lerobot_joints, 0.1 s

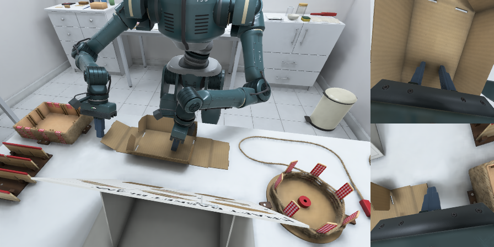R joints 43 45 -53 106 -138 84 47, 505 -233 49, 38 -3 -93, 0 -100 3, 0. L joints 41 17 -49 91 -130 94 -37, 459 42 16, 2 -24 -97, -100 -5 -1, 35. Torso joints 376. Base. Camera 883 182 527, -71 -17 -68, -23 97 0
{"right_j1.pos": 42.8, "right_j2.pos": 45.0, "right_j3.pos": -52.9, "right_j4.pos": 105.9, "right_j5.pos": -137.7, "right_j6.pos": 84.2, "right_j7.pos": 47.0, "right_grip.pos": 0, "left_j1.pos": 40.5, "left_j2.pos": 16.9, "left_j3.pos": -49.2, "left_j4.pos": 91.1, "left_j5.pos": -130.2, "left_j6.pos": 94.5, "left_j7.pos": -36.6, "left_grip.pos": 32, "t1.pos": 375.9, "forward.pos": 0.0, "left.pos": 0.0, "turn_left.pos": 0.0}

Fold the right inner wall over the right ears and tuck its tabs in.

{"right_j1.pos": 44.3, "right_j2.pos": 43.0, "right_j3.pos": -52.9, "right_j4.pos": 106.6, "right_j5.pos": -136.9, "right_j6.pos": 86.4, "right_j7.pos": 48.0, "right_grip.pos": 0, "left_j1.pos": 39.8, "left_j2.pos": 16.9, "left_j3.pos": -49.3, "left_j4.pos": 90.2, "left_j5.pos": -130.3, "left_j6.pos": 93.1, "left_j7.pos": -37.3, "left_grip.pos": 32, "t1.pos": 375.1, "forward.pos": 0.1, "left.pos": -0.1, "turn_left.pos": 0.0}
